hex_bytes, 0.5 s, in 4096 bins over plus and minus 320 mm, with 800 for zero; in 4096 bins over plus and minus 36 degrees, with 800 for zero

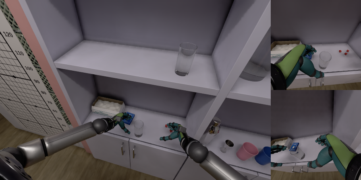R 163 661 396, -65 66 37, 54 7 84, 84, tips 15 -3 124, 21 96 126, 4 96 126, -12 96 122, -28 97 106. L -38 712 474, 61 79 0, -5 4 -100, 84, tips 15 3 124, 21 -96 126, 4 -96 126, -13 -96 122, -27 -97 106. Camera 858, 0 67 74, 100 0 0

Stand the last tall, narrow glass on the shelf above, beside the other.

7238DE90E71E7C87CE20E80080080080080080080080080080080080080080080069276886684C8FA6E71FB800800800800800800800800800800800800800800800
